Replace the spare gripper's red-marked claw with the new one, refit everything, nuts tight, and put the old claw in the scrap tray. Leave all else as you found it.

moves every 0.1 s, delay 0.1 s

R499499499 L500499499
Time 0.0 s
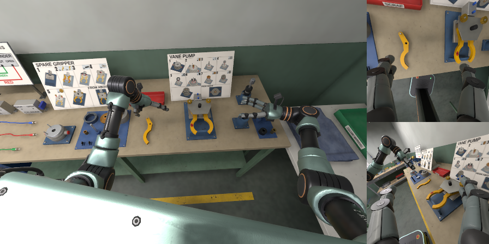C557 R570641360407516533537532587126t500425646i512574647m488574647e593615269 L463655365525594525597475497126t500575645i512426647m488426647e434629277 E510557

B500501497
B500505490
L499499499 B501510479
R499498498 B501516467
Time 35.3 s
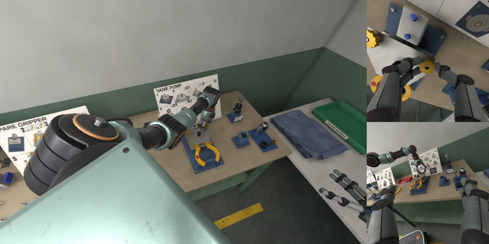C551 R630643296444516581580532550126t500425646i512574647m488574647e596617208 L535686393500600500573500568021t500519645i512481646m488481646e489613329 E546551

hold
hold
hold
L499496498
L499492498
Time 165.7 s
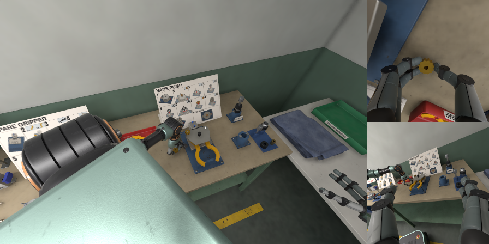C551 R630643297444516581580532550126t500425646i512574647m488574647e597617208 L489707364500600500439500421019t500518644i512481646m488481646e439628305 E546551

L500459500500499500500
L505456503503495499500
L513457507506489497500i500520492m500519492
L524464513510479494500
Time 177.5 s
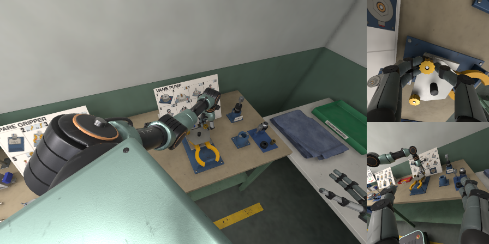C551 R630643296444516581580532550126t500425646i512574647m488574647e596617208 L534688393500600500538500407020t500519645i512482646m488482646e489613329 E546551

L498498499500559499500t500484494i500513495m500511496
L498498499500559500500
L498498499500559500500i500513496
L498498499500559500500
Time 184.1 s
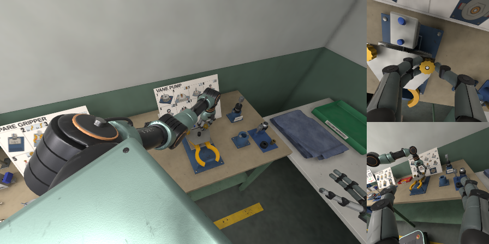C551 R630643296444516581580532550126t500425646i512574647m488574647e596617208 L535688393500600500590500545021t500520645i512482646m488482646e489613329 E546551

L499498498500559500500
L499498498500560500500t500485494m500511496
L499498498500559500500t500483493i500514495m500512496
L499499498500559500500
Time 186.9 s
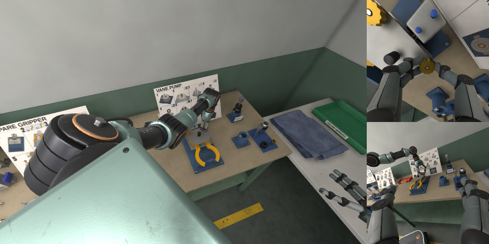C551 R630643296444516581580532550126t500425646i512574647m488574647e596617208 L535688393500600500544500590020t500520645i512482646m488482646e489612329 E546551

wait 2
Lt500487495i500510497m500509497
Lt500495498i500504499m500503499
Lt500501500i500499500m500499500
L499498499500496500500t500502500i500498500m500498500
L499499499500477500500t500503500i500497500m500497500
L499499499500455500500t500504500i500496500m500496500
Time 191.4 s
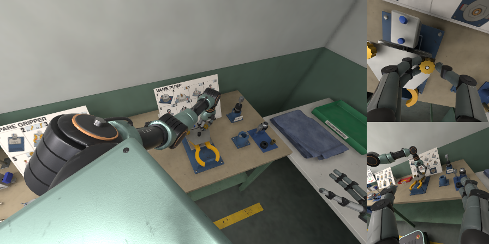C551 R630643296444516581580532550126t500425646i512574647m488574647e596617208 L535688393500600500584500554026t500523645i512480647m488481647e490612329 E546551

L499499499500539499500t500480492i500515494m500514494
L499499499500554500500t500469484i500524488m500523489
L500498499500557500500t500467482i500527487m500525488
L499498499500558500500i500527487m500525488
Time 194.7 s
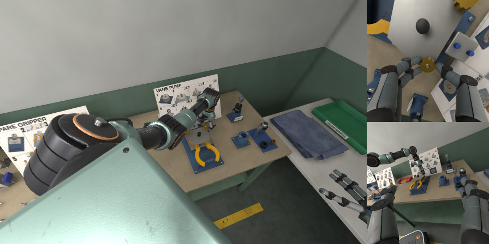C551 R630643296444516581580532550126t500425646i512574647m488574647e596617208 L534688393500600501432500573027t500524644i512477647m488481646e489613329 E546551

Lt500503501i500497500m500490500
Lm500496501
hold
hold
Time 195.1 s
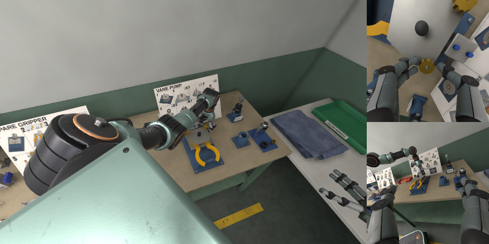C551 R630643296444516581580532550126t500425646i512574647m488574647e597617208 L534688393500600500432500573037t500527645i512474647m488472647e489613329 E546551

Lm500501500
L499499498
L500499498
L500499498
hold
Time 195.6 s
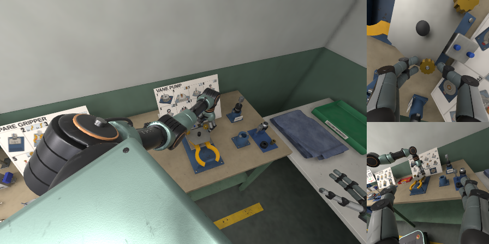C551 R630643297444516581580532550126t500425646i512574647m488574647e596617208 L534688393500600500432500573037t500527645i512473647m488473647e489613329 E546551

hold
Lt500495501i500506500m500506500
Lt500497501i500501500m500501500
L498499499t500491498i500508498m500508498
Lt500497500i500504500m500504500
Lt500497500i500505500m500505500
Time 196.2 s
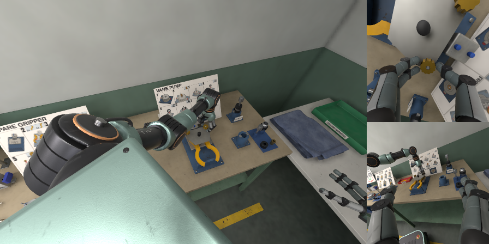C551 R630643296444516581580532550126t500425646i512574647m488574647e596617208 L534688393500600500432500573027t500522645i512478646m488478646e489613329 E546551

L499498499499503500500t500501501i500503501m500503501
L500498499500518500500t500498500i500502500m500502500
L500498499500533500500t500484494i500511496m500511496
L499499499500542500500t500472486i500520491m500520491
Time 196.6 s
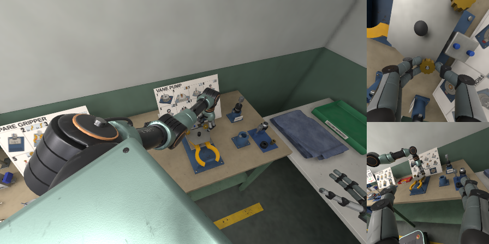C551 R630643296444516581580532550126t500425646i512574647m488574647e596617208 L534688393500600500439500579024t500522646i512481647m488480647e489613329 E546551

L499498499500540500500t500468483i500523489m500522490
L499498498500527500500t500470485i500522491m500520492
Lt500472485i500523490m500519492
Lt500472485i500524490
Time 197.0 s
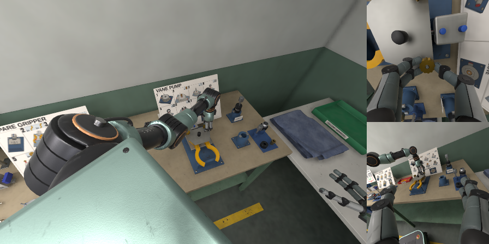C551 R630643296444516581580533550126t500425646i512574647m488574647e596617207 L534688393500600500487500599019t500519645i512481646m488484645e489612329 E546551

hold
L497498498500503500500
L497498498500516500500
L497498498500527500500
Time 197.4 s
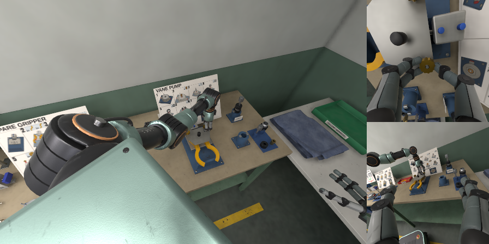C551 R630643296444516581580532550126t500425646i512574647m488574647e596617207 L535688393500600500495500600019t500519644i512481646m488484645e489612329 E546551

L497498498501522500500
hold
hold
L497498498500501501500
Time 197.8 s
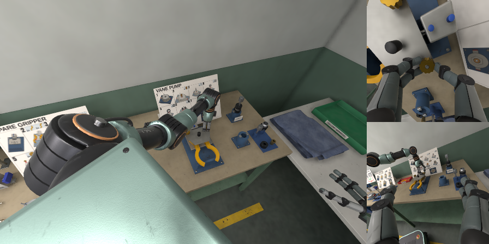C551 R630643296444516581580532550126t500425646i512574647m488574647e596617207 L535688393500600500513500599019t500519644i512481646m488484645e489613329 E546551

hold
L497498498500501500500
hold
hold
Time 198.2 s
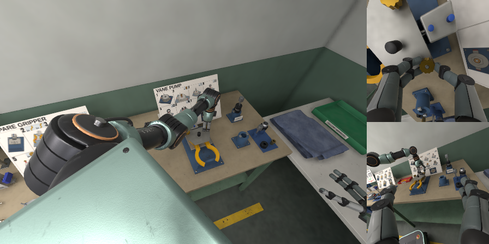C551 R630643296444516581580532550126t500425646i512574647m488574647e596617207 L535688393500600500514500599019t500519644i512481646m488484645e489613329 E546551

Lt500477489i500519492m500515494
Lt500492497i500507498m500505498
Lt500501500i500499500m500499500
L497497498t500502500i500498500m500498500
L498494498t500502500i500497500m500497500
L498490499t500503500i500496500m500496500
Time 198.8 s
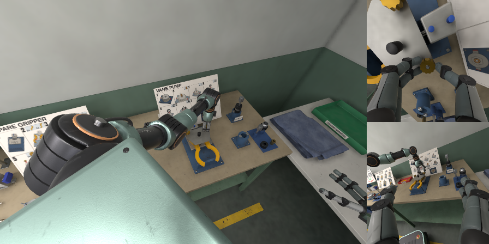C551 R630643296444516581580532550126t500425646i512574647m488574647e596617208 L535687393500600500514500599025t500523645i512479646m488481646e489613329 E546551

L498482498t500512500i500488500m500485500
L498475497t500522500i500480500m500478501
L495470491502500499500t500524500i500476500m500475501
L490468485504500497500t500516500
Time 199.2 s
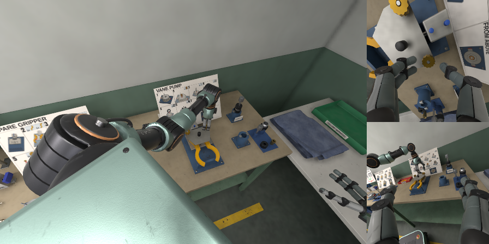C551 R630643296444516581580532550126t500425646i512574647m488574647e596617208 L534678392501600501514499599062t500541645i512462647m488462647e485616327 E546551

L486468479506500496500i500490500
L483469474507500496500
L482471471507500496500
L481471468508500495500
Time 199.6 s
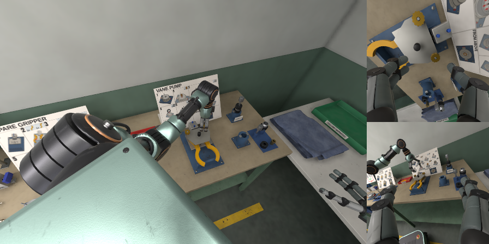C551 R630643296443515581580532550126t500425646i512574647m488574647e597617208 L528666382506599511514488598079t500549645i512452647m488453647e471625319 E546551

L479469465509500494500
L476468462510500493500
L477472464509500494500
L481479469507500495500
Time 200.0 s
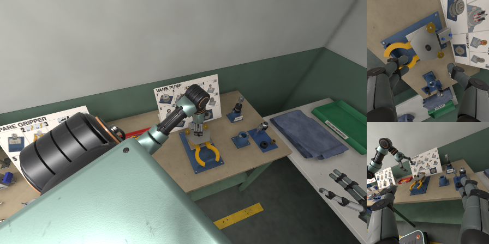C551 R630643297443515581580532550126t500425646i512574647m488574647e597617208 L520655370514596524513474596079t500549645i512452647m488453647e456629313 E546551

L487489479505500496500
L493496488503500498500
L497499494501500499500
hold
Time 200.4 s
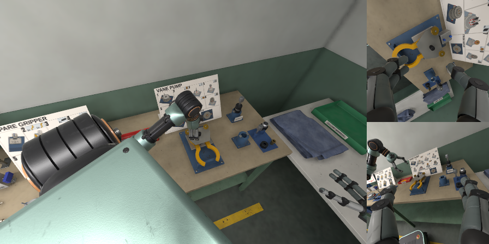C551 R631643297444516581580532550126t500425646i512574647m488574647e597617209 L516650363519593530511467594079t500549645i512452647m488453647e443629308 E546551

hold
hold
hold
hold
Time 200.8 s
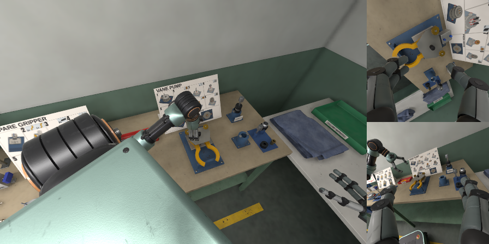C551 R630643297444516581580532550126t500425646i512574647m488574647e597617208 L516650362519594530511468594079t500549645i512452647m488453647e443629308 E546551

hold
L499500500
hold
hold
hold
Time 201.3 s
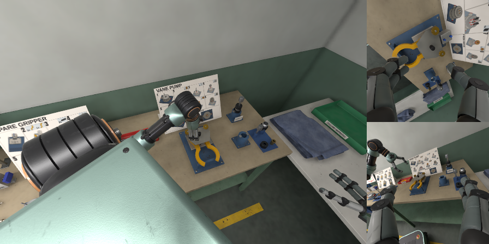C551 R630643297444516581580532550126t500425646i512574647m488574647e597617208 L516651363519594530511468594079t500549645i512452647m488453647e443628308 E546551

hold
hold
hold
hold
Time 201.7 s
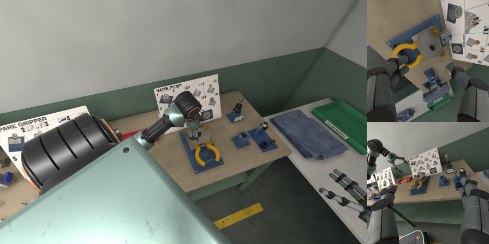C551 R630643297444516581580532550126t500425646i512574647m488574647e597617208 L516651363519594530511468594079t500549645i512452647m488453647e443628308 E546551

hold
hold
hold
hold
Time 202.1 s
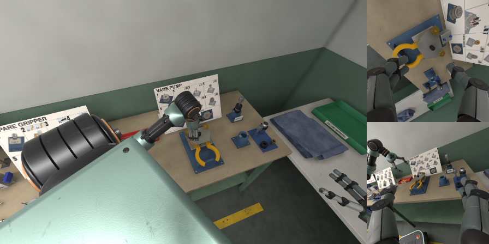C551 R630643297444516581580532550126t500425646i512574647m488574647e597617208 L516651363519594530511468594079t500549645i512452647m488453647e443628308 E546551

done
